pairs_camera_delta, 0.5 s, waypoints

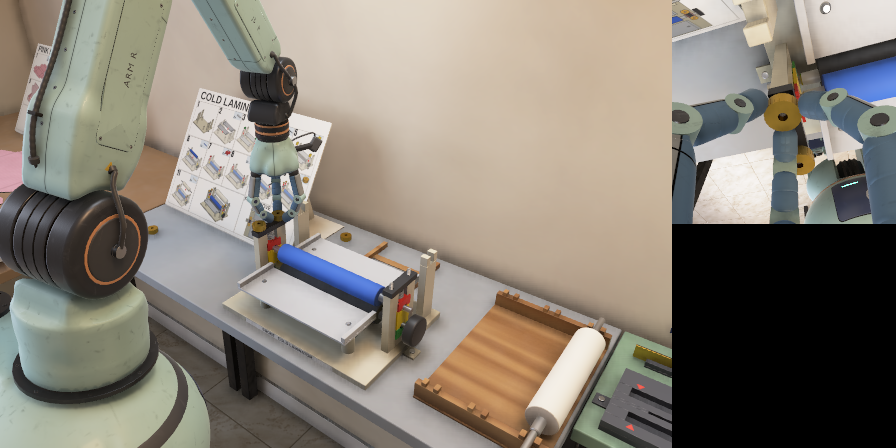R -110 -23 1041, 0 87 49, 10 49 -87, 22, tips 0 -21 147, 16 10 147, -15 9 146. Base. Camera 644, 0 -87 -49

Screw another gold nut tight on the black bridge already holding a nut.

position x=+0 y=+0 z=+1 rotation rx=-0.3 ry=-56.8 rz=-31.7 grip=+11 thumb thumb_x=+0 thumb_y=-3 thumb_z=+0 index index_x=+6 index_y=+1 index_z=-1 middle middle_x=-6 middle_y=+3 middle_z=+0 | base forward=+0 left=+0 turn_left=+0.0
